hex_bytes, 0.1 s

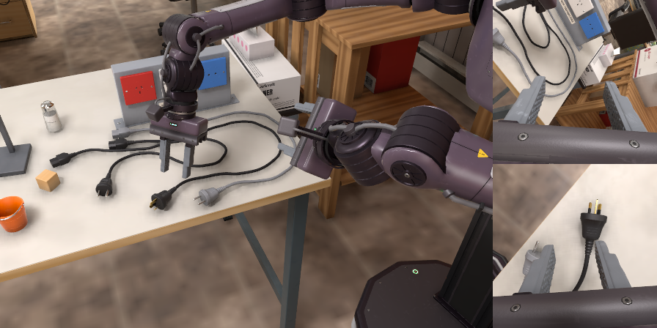R -159 651 752, -14 94 -31, -92 -1 39, 42. L 75 458 631, -36 42 84, 39 -74 54, 62. Camera 744, -1 65 76, 100 1 0

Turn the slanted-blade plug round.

82E85984A8007B88BE70380080080080080080070C
